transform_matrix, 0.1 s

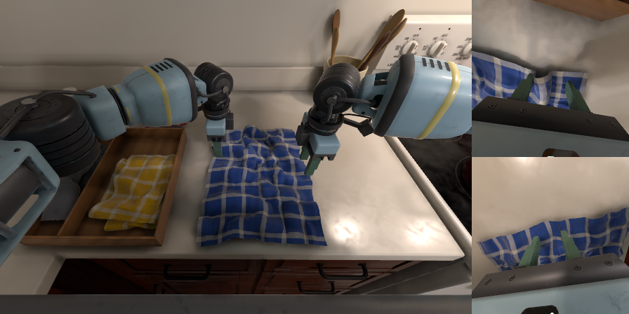R 492 -182 971, -1 0 -100, -100 -1 1, 41. L 595 51 928, -1 -1 -100, 100 0 -1, 60. Base. Head 0 49. Camera 158 0 1373, 66 0 -75, 0 -100 0
right matrix: 0.011 -1.000 -0.010 0.492 -1.000 -0.011 0.000 -0.182 0.000 0.010 -1.000 0.971; gripper: 0.041
left matrix: -0.001 1.000 -0.008 0.595 1.000 0.001 -0.007 0.051 -0.007 -0.008 -1.000 0.928; gripper: 0.060
base: 0.000 0.000 0.000
head: 0.000 0.849

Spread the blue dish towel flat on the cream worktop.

right matrix: 0.011 -1.000 -0.011 0.492 -1.000 -0.011 0.000 -0.182 0.000 0.011 -1.000 0.971
left matrix: -0.001 1.000 -0.009 0.595 1.000 0.001 -0.007 0.051 -0.007 -0.009 -1.000 0.927; gripper: 0.063
